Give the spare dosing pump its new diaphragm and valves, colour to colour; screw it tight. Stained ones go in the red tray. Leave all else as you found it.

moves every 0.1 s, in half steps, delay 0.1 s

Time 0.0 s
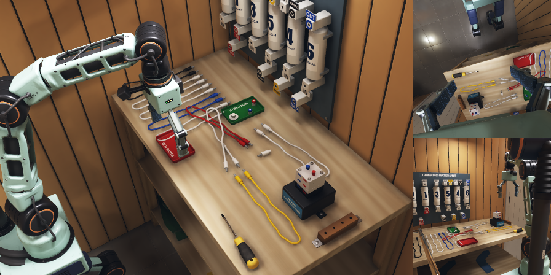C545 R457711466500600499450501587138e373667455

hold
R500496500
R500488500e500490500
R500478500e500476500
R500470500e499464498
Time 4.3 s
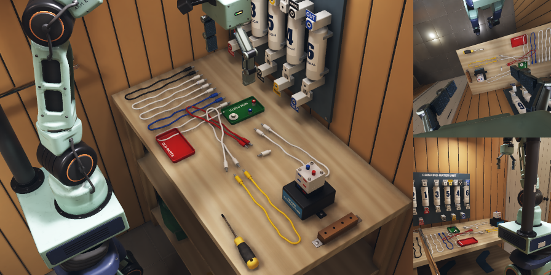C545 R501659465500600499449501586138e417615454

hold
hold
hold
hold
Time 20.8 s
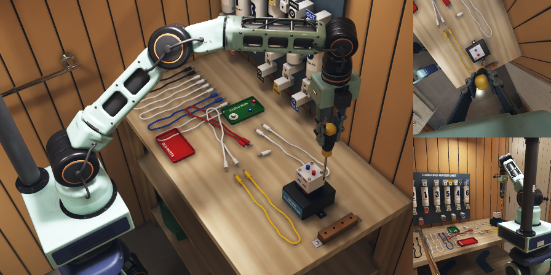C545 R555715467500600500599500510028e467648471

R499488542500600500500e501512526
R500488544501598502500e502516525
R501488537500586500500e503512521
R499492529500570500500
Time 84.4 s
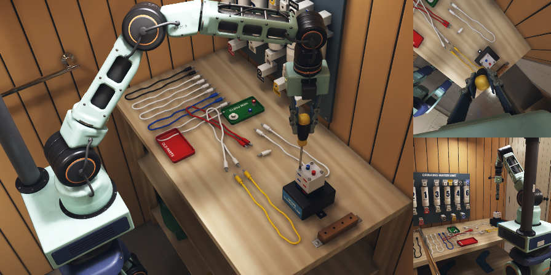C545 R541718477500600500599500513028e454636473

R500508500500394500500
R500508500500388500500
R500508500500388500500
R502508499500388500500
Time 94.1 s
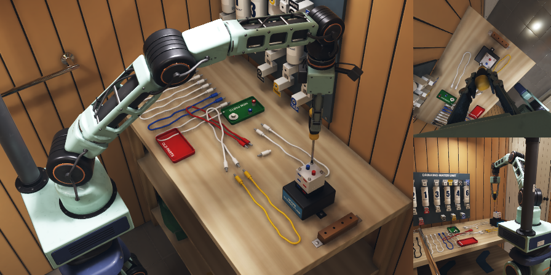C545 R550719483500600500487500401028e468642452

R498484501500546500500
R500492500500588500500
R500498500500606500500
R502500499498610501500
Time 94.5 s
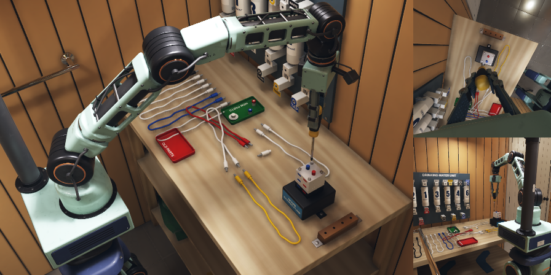C545 R550717483500600501437501422028e467642454

R500500500498610501500
R501500502500610500500
R503498501500610500500
R502498499500610500500
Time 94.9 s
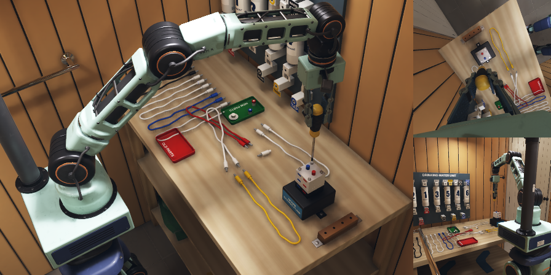C545 R550717483500600500400500494028e466642458

R500500500500610500500
R500500500500610500500
R500500500499610503500
R502500499499610503500
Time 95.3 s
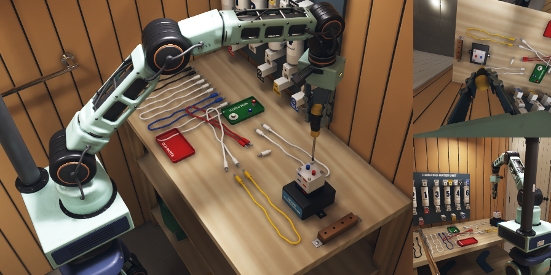C545 R550717483500600500429500571028e465642462

R502500499500608500500
R500500500500610500500
R499500498500610500500
R500500500500610500500
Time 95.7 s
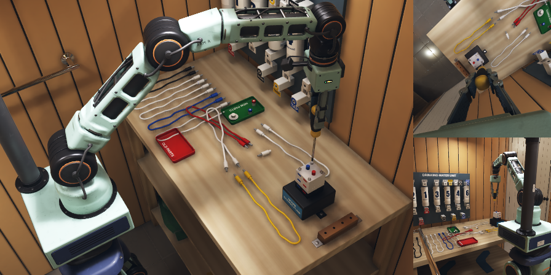C545 R551717483500600500504500600028e464642466

R500500500498610501500
R499498498498610501500e498508525
R500500500500612500500
R499500498500612500500
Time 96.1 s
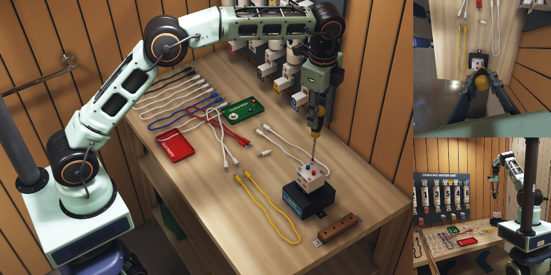C545 R551717483500600500577500564028e464643470

R499500498500610500500
R498500501500602500500
R498500501500564500500
hold
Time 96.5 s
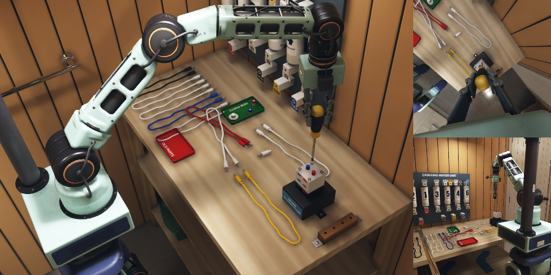C545 R550717483500600500600500500028e463644473

R500500500500504500500
R500500500
hold
hold
R500502500
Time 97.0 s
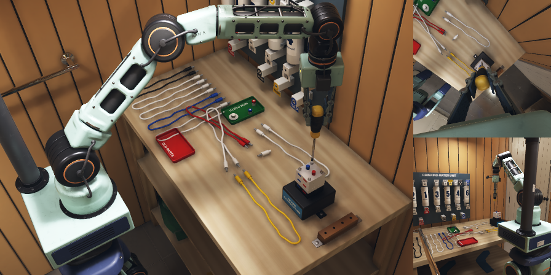C545 R550717483500600500600500498028e463644473

R500504500
R499512498
R499516498500492500500
R500512500500454500500
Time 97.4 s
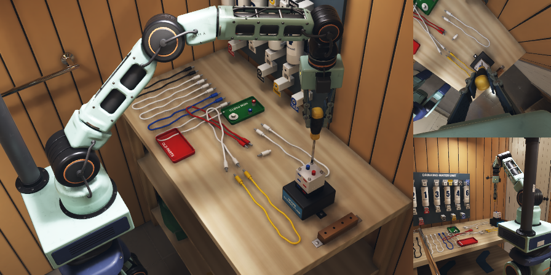C545 R550719483500600500600500499028e463644473

R501508502500412500500
R500508500500394500500
R500508500501388502500
R500506500501388502500
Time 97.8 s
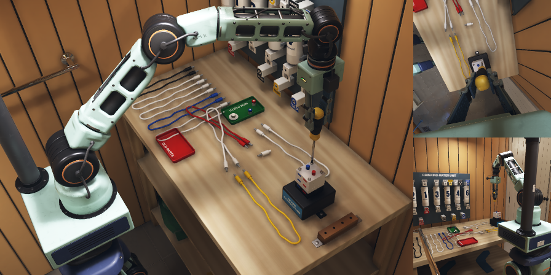C545 R550719483501600500581499559028e463643471

R500506500500388500500
R499506498500388500500
R501506497501388502500
R501506497499390503500
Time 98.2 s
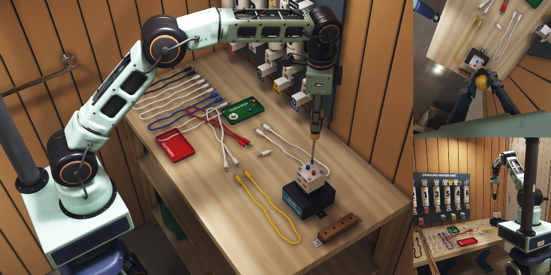C545 R550719483500600500499500600028e464642466

R499506498498390501500
R499506498500388500500
R501506497500388500500
R501506497498390501500
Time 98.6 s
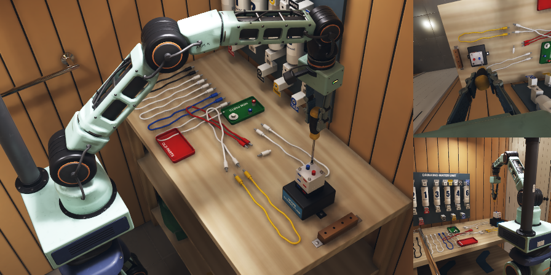C545 R550719483500600501432500574028e464642463

R501506497498390501500
R501506497500388500500
R501506497500388500500
R501506497500390500500
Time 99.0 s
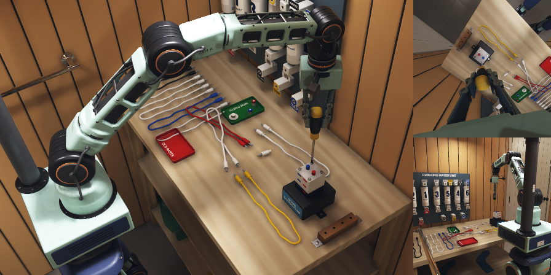C545 R550719483500600501400500490028e466642457

R502506499498386501500
R501506497500388500500
R501506497500388500500
R501506497500388500500
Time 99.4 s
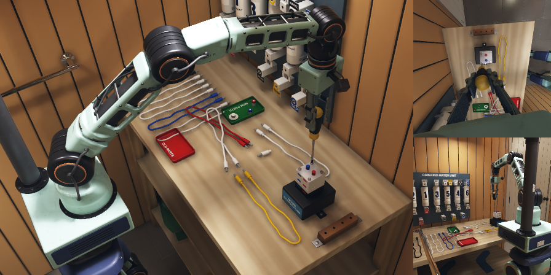C545 R550719483500600500441500419028e467643454

R501506497500396500500
R501506497500436500500
R501506497500476500500
hold
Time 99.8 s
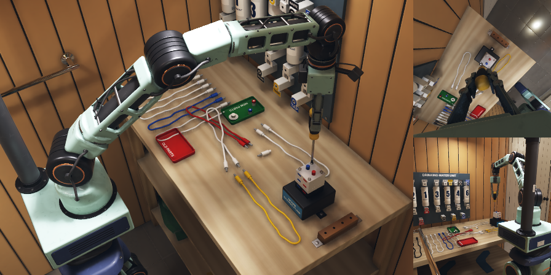C545 R550719483500600500487500401028e468643451

hold
R500494500
R500486500500508500500
R500484500500546500500
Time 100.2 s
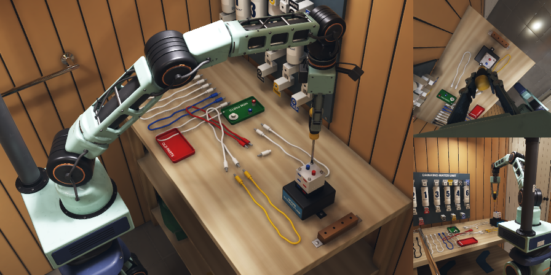C545 R550718483500600500486500401028e468643451

R500492500500588500500
R501498502498608501500
R501500502498610501500
R501500502500610500500
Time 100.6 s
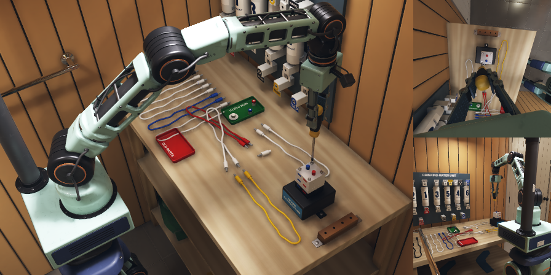C545 R550717483500600500429500429028e467642454

R500500500500608500500
R502500499500612500500
R503498501498612501500
R503498501498612501500
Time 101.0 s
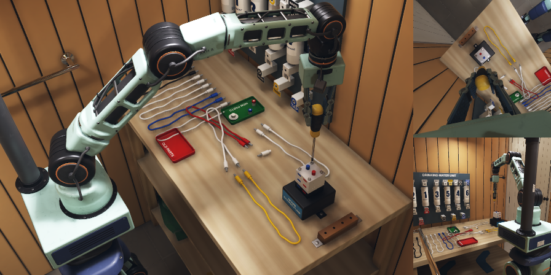C545 R551717483500600500401500516028e466642459

R500500500500610500500
R500502500500610500500
R500500500500608500500
R500500500500610500500
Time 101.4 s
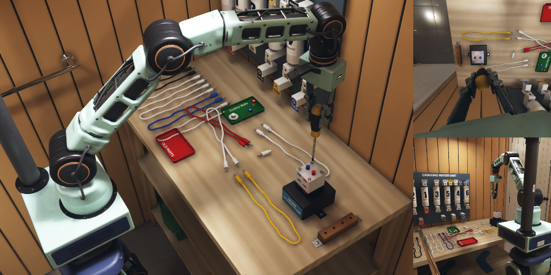C545 R551717483500600500436500577028e465642462

R501500497500610500500
R501498497500610500500
R500500500498610501500
R499500498499610503500
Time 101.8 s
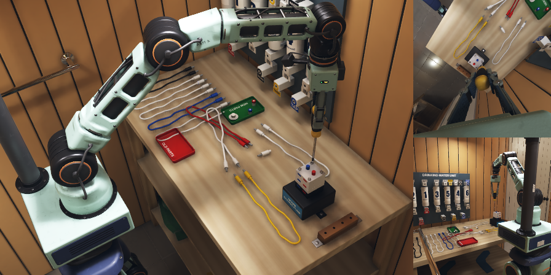C545 R551717483500600500526500597028e464643466

R497500499500608500500e495502524
R499500498500612500500
R498500501500610500500
R499502498498608501500
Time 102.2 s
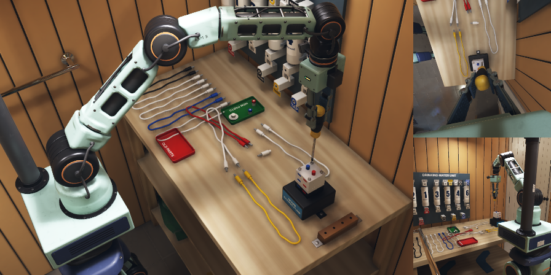C545 R551717483500600500589500546028e464644471

R497504499498602501500
R498510501500564500500
R500516500500516500500
R501512497500458500500
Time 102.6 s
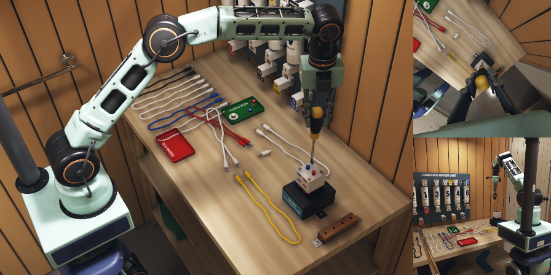C545 R550719483500600500600500501028e463644473

R499508498500412500500
R499508498500392500500
R500508500500390500500
R500508500498388501500
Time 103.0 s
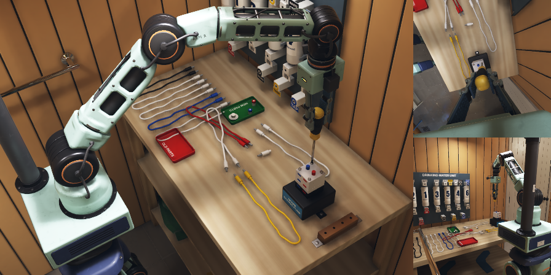C545 R550719483501600500581499559028e463643470

R500508500498386501500
R501508497501388502500
R500508496501388502500
R499508498498388501500
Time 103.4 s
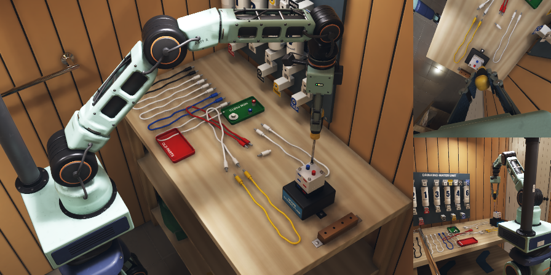C545 R550719483500600501500499600028e464642465

R499508498498388501500
R501506497498386501500
R501506497498388501500
R501506497498388501500
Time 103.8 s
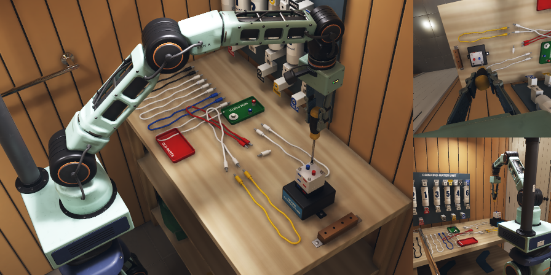C545 R550719483500600501426500567028e465642461

R501506497500388500500
R500506496500386500500
R501506497500388500500
R501506497497388499500
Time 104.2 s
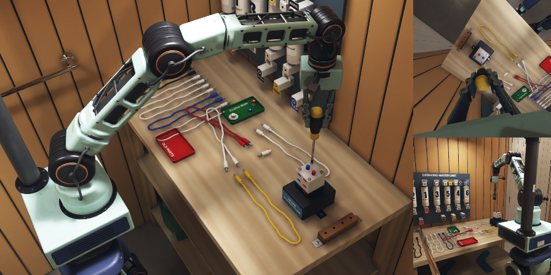C545 R550719483500600501400500500028e466642458

R501506497497386499500
R501506497500386500500
R501506497500388500500
R501506497500390500500
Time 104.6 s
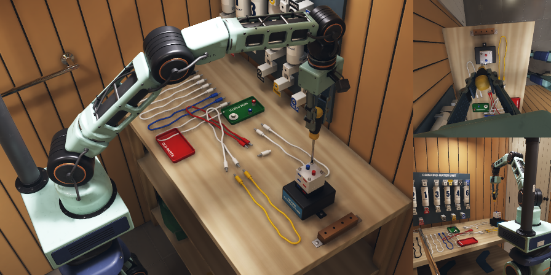C545 R550719483500600501442500419028e467643453

R499506498500396500500
R501506497500432500500
hold
hold
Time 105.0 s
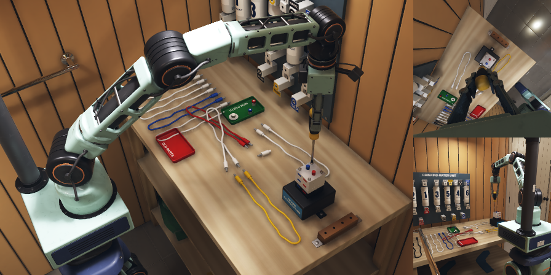C545 R550719483500600501487501401028e468643451

R500506500498498501500
hold
R500504500
R501494497
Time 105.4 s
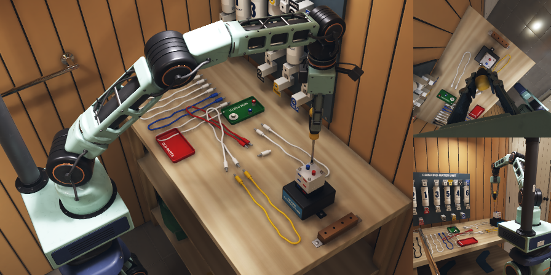C545 R550719483500600500487500401028e468643451

R501484497500506500500
R500484500500546500500
R499492503500588500500
R501500502498606501500
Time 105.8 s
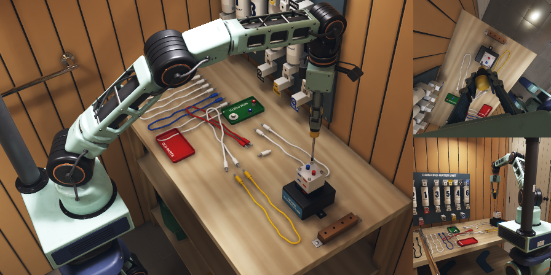C545 R550717483500600501464501407028e468643452

R501500502498610501500
R499498503498608501500
R501498502500610500500
R501500502500610500500
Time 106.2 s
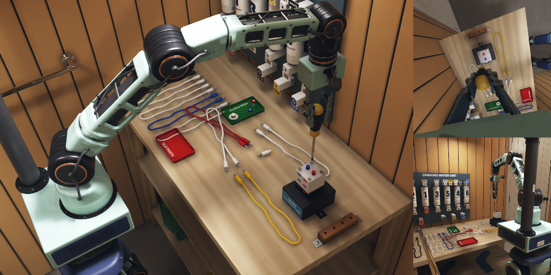C545 R551717483500600500404500473028e466642457

R500500500500612500500
R502500499498612501500
R502500499498610501500
R502500499500610500500
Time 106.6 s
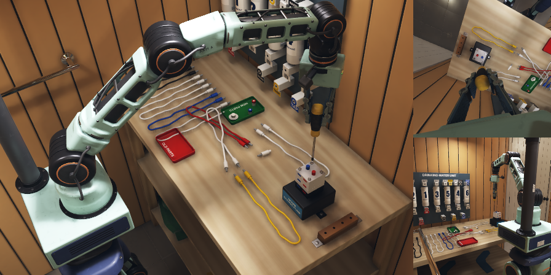C545 R551717483500600500416500554028e466642461

R500500500500610500500
R500498500500612500500
R502500499498610501500
R499500498498610501500
